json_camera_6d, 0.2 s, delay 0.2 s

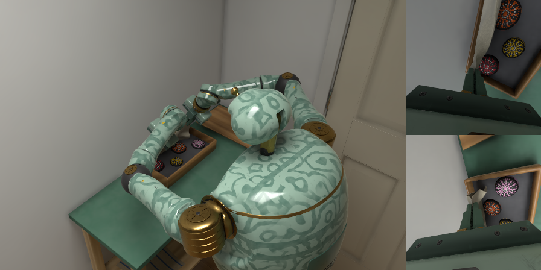R -61 -55 1685, -41 47 79, 67 74 -9, 2. L -185 41 1566, -40 47 79, 67 73 -10, 2. Base. Camera 1944, 1 -77 -63
{"right": {"position": [-0.061, -0.055, 1.685], "rotation": [0.626, -0.484, 0.611, 0.666, 0.740, -0.095], "gripper": 0.002}, "left": {"position": [-0.185, 0.041, 1.566], "rotation": [0.624, -0.487, 0.611, 0.672, 0.733, -0.102], "gripper": 0.002}, "base": [0.000, 0.000, 0.000]}

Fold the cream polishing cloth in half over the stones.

{"right": {"position": [-0.032, -0.009, 1.691], "rotation": [0.626, -0.485, 0.611, 0.649, 0.758, -0.064], "gripper": 0.000}, "left": {"position": [-0.156, 0.086, 1.572], "rotation": [0.625, -0.483, 0.613, 0.654, 0.753, -0.075], "gripper": 0.000}, "base": [0.000, 0.000, 0.000]}
